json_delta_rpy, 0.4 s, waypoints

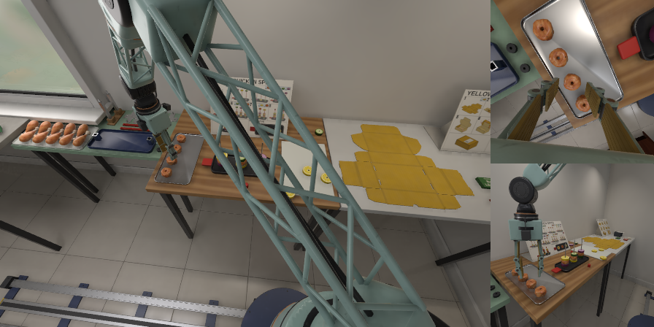R 652 646 86, 0 0 -100, -59 -81 0, 65. Camera 55 217 787, 62 7 -78, 11 -99 0

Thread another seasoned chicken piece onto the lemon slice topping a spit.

{"arm": {"position": {"x": -0.2, "y": 0.5, "z": -46.6}}}
